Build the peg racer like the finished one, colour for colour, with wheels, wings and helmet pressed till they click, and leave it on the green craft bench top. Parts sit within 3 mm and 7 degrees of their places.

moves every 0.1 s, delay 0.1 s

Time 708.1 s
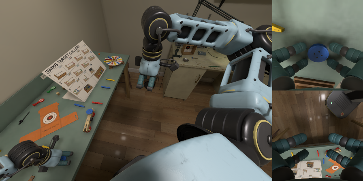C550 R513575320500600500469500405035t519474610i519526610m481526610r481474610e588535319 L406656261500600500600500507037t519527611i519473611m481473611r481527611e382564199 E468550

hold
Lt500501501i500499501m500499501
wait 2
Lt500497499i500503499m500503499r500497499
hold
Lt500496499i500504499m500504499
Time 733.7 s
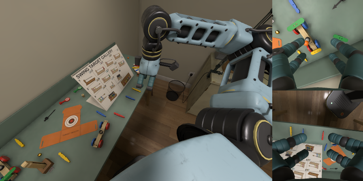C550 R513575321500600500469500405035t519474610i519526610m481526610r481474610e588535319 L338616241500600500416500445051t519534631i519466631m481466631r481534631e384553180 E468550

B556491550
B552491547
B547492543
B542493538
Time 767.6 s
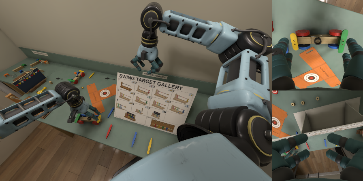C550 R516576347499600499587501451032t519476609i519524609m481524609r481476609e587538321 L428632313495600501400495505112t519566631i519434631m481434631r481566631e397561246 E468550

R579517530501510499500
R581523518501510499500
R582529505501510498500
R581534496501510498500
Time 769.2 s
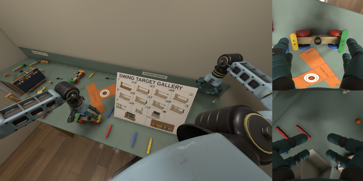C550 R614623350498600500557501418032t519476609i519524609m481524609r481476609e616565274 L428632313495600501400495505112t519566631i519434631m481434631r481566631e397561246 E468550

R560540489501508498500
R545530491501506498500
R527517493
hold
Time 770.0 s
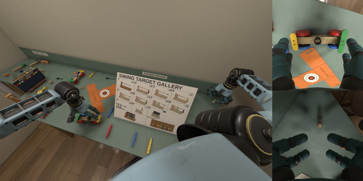C550 R637639347500600500548500412032t519476609i519524609m481524609r481476609e615567275 L428632313495600501400495505112t519566631i519434631m481434631r481566631e397561246 E468550

R500499499
R499499499
R498499499
hold
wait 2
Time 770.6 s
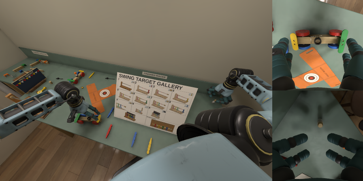C550 R636639347500600500548500412032t519476609i519524609m481524609r481476609e615567275 L428632313495600501400495505112t519565631i519433631m481434631r481566631e397561246 E468550

Lt500498500i500498499r500501499
hold
Lt500498500
Lr500499500
Lr500498501
hold
Lr500498501
Lr500499500
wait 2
L498506500i500505501m500503500r500499500
L497512501
L497517501
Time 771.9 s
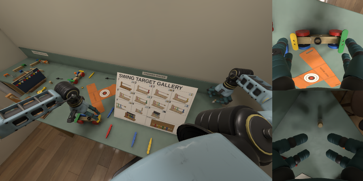C550 R636639347500600500548500412032t519476609i519524609m481524609r481476609e615567275 L428632313495600501400495505112t519564631i519433631m481435631r481564631e397561246 E468550

L498518501
L499516500
L499512499
L499509499500499501500
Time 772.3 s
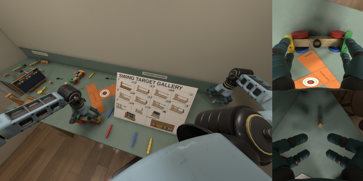C550 R636639347500600500548500412032t519476609i519524609m481524609r481476609e615567275 L427638314495600500400495505110t519564631i519437631m481437631r481563631e398564246 E468550

L500509498500499502500
L501510498500500502500
L501512498500500503500t500499501m500500501r500499500
L500515499500500504500t500498501i500502500
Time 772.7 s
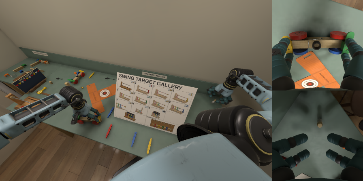C550 R636639347500600500548500412032t519476609i519524609m481524609r481476609e615567275 L427640314494600501400494504112t519564631i519436631m481436630r481564631e398565247 E468550

L499517499500500504500i500504501m500503502
L498518499t499498501i500506502m500505503
R498499501 Li500509504m500509504r500501501
L496518499499500501500
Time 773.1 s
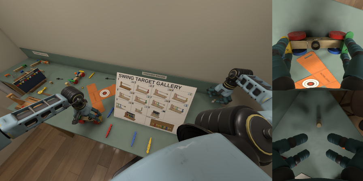C550 R636639348500600501548501412032t519476609i519524609m481524609r481476609e614568276 L427640315493600502400493505112t519562632i519434629m481434630r481562631e398565249 E468550

L495517499498500498500
L494518499498500495500
L495518499498500494500t501498500i500502500m500502499r500498500
L495517499499500495500t501496501m500498497r500496500
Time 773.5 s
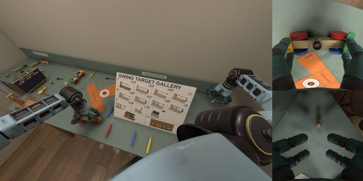C550 R636639348500600501548501412032t519476609i519524609m481524609r481476609e614568276 L427640315496600501400496505112t518565631i519437632m481437632r481565631e397565248 E468550

Lt501492501i500498498m500494495r500495500
L498514498499500499500t501488503i500496499r500491502
L499511498499500502500t501485504i500495499m500495497r500487503
L500507498t500483506i500496500m500499501r500485505
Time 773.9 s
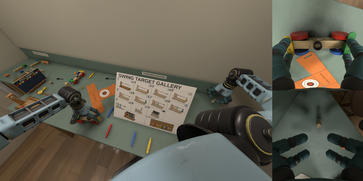C550 R636639347500600501548501412032t519476609i519524609m481524609r481476609e614568276 L426641315497600501400497505112t519565629i519437630m481434629r481566629e397566248 E468550

L500503498500500500500
L500500498
L500498498t500509498i500510503m500509505r500508499
L500495498t500517494m500513506r500512497
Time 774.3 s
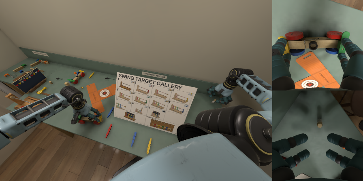C550 R636639347500600500548500412032t519476609i519524609m481524609r481476609e614567275 L426640314493600500400493505108t519555633i519431629m481432629r481556633e398564248 E468550

L500490498t500523490m500513505r500516494
L500484498t500511494m500510503r500511495
L500479498t500496501i500502501m500501500r500501500
L500477498t500489505m500494498r500495502
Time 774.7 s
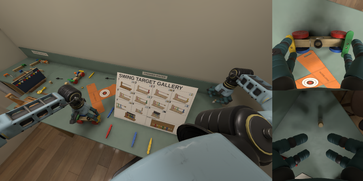C550 R636639347500600500548500412032t519476609i519524609m481524609r481476609e615567274 L427637314495600500400495505112t519576626i519440632m481445634r481570629e398563246 E468550

L500477499t500490505m500492497r500493503
L500484499m500493497
L499491499t500497501r500497501
hold
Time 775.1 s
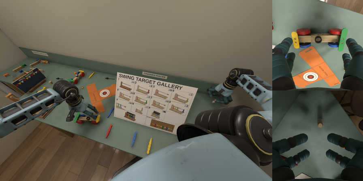C550 R636639347500600500548500412032t519476609i519524609m481524609r481476609e615567275 L427630314496600501400496505107t519565631i519441633m481439632r481565631e397560246 E468550

hold
hold
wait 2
R504505498
R508512498
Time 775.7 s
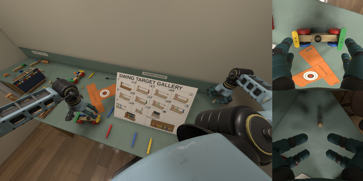C550 R636639347500600500548500412032t519476609i519524609m481524609r481476609e615567274 L427629314496600500400496505105t519563631i519441633m481437631r481564631e396560246 E468550

R509521498
R506527498499500500500
R503528498e495509511
R501525498500500500500
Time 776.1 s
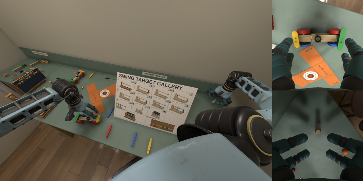C550 R639645347500600500548500412032t519476609i519524609m481524609r481476609e614568277 L427630314496600500400496505105t519563631i519441633m481437631r481564631e396560246 E468550

R500519498
R500514498
hold
R500503499
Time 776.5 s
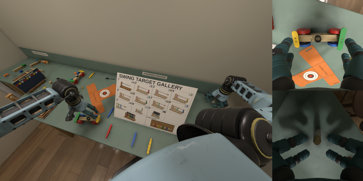C550 R639653346500600499548500412032t519476609i519524609m481524609r481476609e613571279 L427630314496600500400496505105t519563631i519441633m481437631r481564631e396560246 E468550

L500499499
hold
hold
Rt500505500i500495500m500495500r500505500
hold
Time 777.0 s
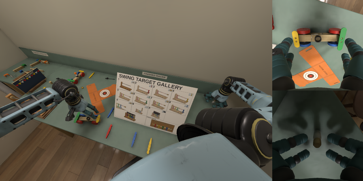C550 R639654347500600500548500412032t519476609i519524609m481524609r481476609e613571280 L427630314496600500400496505105t519563631i519441633m481437631r481564631e397560246 E468550

Rt500505500i500495500m500495500r500505500
Rt500505500i500495500m500495500r500505500
Rt500505500i500495500m500495500r500505499
Rt500505500i500495500m500495500r500505500
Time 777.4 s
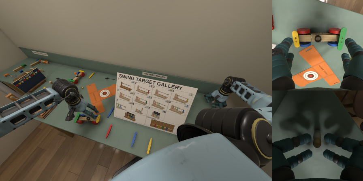C550 R639654347500600500548500412019t519483609i519518609m481518609r481483609e613571280 L427630314496600500400496505105t519563631i519441633m481437631r481564631e397560246 E468550

Rt500505500i500495500m500495500r500505500
Rt500505500i500495500m500495500r500505500
Rt500499500i500501500m500495500r500505500
Rt500499500i500501500m500495500r500505500
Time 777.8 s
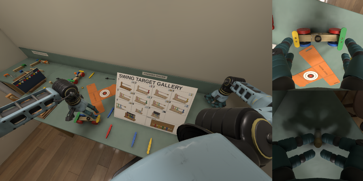C550 R639653347500600500548500412010t519488610i519514610m481512609r481488609e613571280 L427630314496600500400496505105t519563631i519441633m481437631r481564631e397560246 E468550

Rm500495500r500505500
Rm500495500r500505500
Rt500501499i500499499m500500499r500500499
Rt500503498i500496498m500499498r500502498
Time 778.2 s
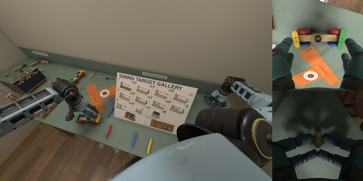C550 R639654347500600500548500412013t519486609i519515609m481507609r481493609e613571280 L427630314496600500400496505105t519563631i519441633m481437631r481564631e397560246 E468550

Rt500504498i500494497m500497497r500503497
hold
R499496499r500503498 L498501490
R499491499m500497498r500503498 L494502475
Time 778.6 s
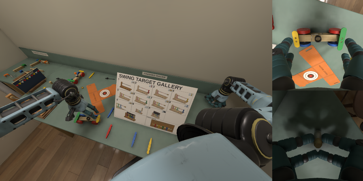C550 R639654347500600500548500412010t519488609i519513609m481507608r481494608e613571280 L427630314496600500400496505105t519563631i519441633m481437631r481564631e397560246 E468550

R500486498 L490504455500500499500
R500484498 L486505438500500498500
R498479499500499500500 L483506426
R495472500500498500500 L482507420500500498500
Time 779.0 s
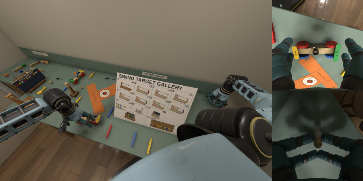C550 R639650346500600500548500412010t519488609i519513609m481506608r481494608e614570278 L424631300496600501400496505105t519563631i519441633m481437631r481564631e390560236 E468550

R485464503500496500500e504493491 L482507418499500498500e477495426
R470458507500494500500e504493491 L482507418499500497500e484494422
R456455511500492500500e503493494 L484507423e491494425
R447454514500491500500e502492499 L486506432499500498500
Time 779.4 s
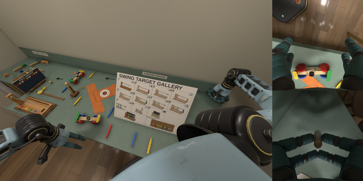C550 R633638348500600500552500415010t519488609i519513609m481506608r481494608e615567276 L418633274498600502400498505105t519563631i519441633m481437631r481564631e381559213 E468550

R442454515500490500500e501492505 L490504449
R440454516500490500500e500492511 L494502470
R440454516500490501500e499491515
R440454516499491501500e497491522
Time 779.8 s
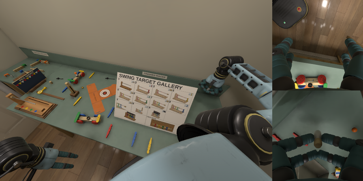C550 R615623354501600500561500421010t519488609i519513609m481506608r481494608e615565277 L415635259500600501400500505105t519563631i519441633m481437631r481564631e381558194 E468550

R439454516499491501500e495491527
R438455515499491501500
R437456513500490501500
R436457510500490501500
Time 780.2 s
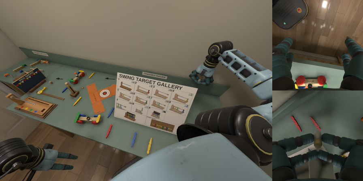C550 R595609359500600500569500428010t519488609i519513609m481506608r481494608e614562284 L415635258500600501400500505105t519563631i519441633m481437631r481564631e381558193 E468550

R435459506500490500500 L500500498
R433462504500490500500
R431465500500490501500
R430467497500491501500
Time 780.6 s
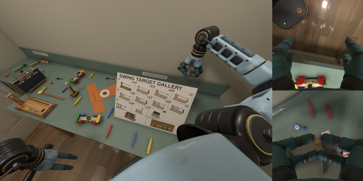C550 R574595362501600500577499436010t519488609i519513609m481506608r481494608e611557295 L415635258500600500400500505105t519563631i519441633m481437631r481564631e381558193 E468550

R429469494500491501500
R428471492500491501500
R428474488500490501500
R428477484499490501500
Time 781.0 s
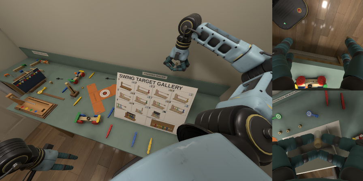C550 R551586360501600500583500444010t519488609i519513609m481506608r481494608e604550306 L415635258500600500400500505105t519563631i519441633m481437631r481564631e381558193 E468550

R428480479499490501500e467476531
R429484474499491501500e466476528
R431488469500491501500e465476525
R433493464500491501500
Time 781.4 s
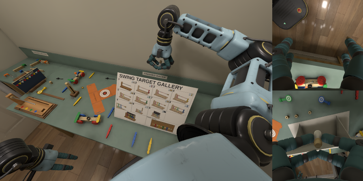C550 R528579353501600500589499454010t519488609i519513609m481506608r481494608e594543316 L415635258500600500400500505105t519563631i519441633m481437631r481564631e382557193 E468550

R434501461500490501500
R435509461500490501500
R436518462499490501500
R438527464499491501500e452493519
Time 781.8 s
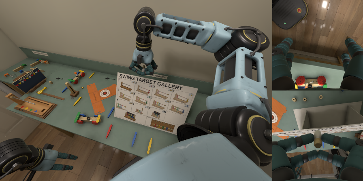C550 R506580342501600501593499464010t519488609i519513609m481506608r481494608e582537324 L415635258500600501400500505105t519563631i519441633m481437631r481564631e382558193 E468550

R441535465499491501500e451497517
R445542468500491502500e450501514
R447547470500490502500
R449550472500490502500
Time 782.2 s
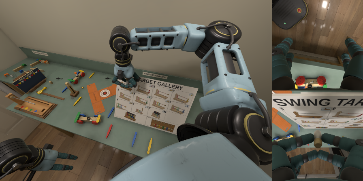C550 R487591331501600500596499474010t519488609i519513609m481506608r481494608e565535330 L415635258500600501400500505105t519563631i519441633m481437631r481564631e382557193 E468550

R449551473500490501500
R450552473500491501500
R449552473500491502500
R450552473500491502500
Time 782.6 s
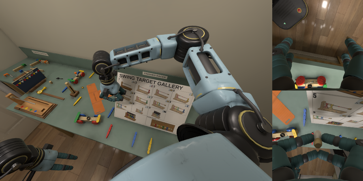C550 R470607322502600500599498485010t519488609i519513609m481506608r481494608e547539332 L415635258500600501400500505105t519563631i519441633m481437631r481564631e382557192 E468550

R450552473500490502500
R450552474500490502500
R453548475500491502500
R459543478500492502500
